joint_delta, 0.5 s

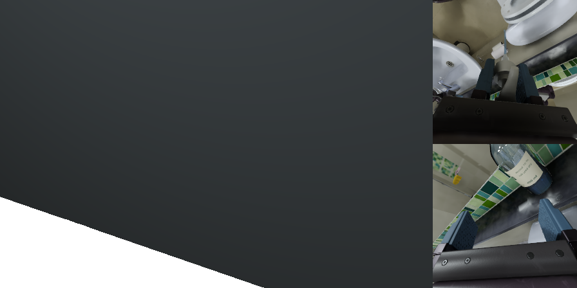R joints 25 133 -66 131 -23 -56 17, 443 -642 123, 79 -55 -27, -58 -55 -60, 94. L joints 141 12 -98 44 -46 95 148, 628 -193 332, -1 1 -100, 100 -2 -1, 32. Torso joints 190. Camera 1535 -676 911, -80 24 -55, 32 95 -5

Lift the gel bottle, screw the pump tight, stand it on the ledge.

R421459475418337355304500 L500500500500500500500468
